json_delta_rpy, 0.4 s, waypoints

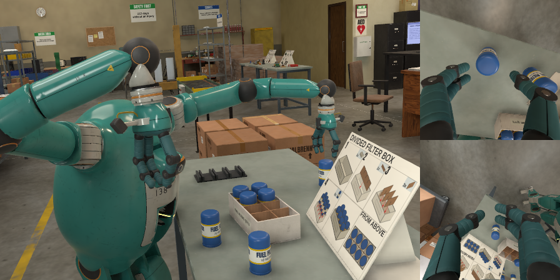R 380 -406 320, 11 -6 -99, -93 33 -13, 17, tips 0 -18 145, 12 16 146, -12 16 146. L 536 519 135, 0 -1 -100, 73 -68 1, 71, tips 0 44 145, 12 -43 147, -12 -43 147. Base. Camera 808 -1084 576, -41 88 -23, 91 41 -7

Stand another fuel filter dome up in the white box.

{"right": {"position": {"x": -0.1, "y": -0.2, "z": -0.2}, "rotation": {"roll": 0.0, "pitch": -0.1, "yaw": 0.1}, "grip": 0.14, "thumb": {"thumb_x": 0.0, "thumb_y": -0.1, "thumb_z": 0.0}, "index": {"index_x": 0.0, "index_y": 0.4, "index_z": 0.0}}, "left": {"position": {"x": 0.5, "y": 1.7, "z": -3.9}, "rotation": {"roll": 0.3, "pitch": 0.0, "yaw": 0.0}, "grip": 0.57, "thumb": {"thumb_x": 0.0, "thumb_y": 0.3, "thumb_z": 0.0}, "index": {"index_x": 0.0, "index_y": -0.4, "index_z": 0.0}, "middle": {"middle_x": 0.0, "middle_y": -0.8, "middle_z": 0.0}}, "base": {"forward": 0.0, "left": -0.2, "turn_left": 0.0}}
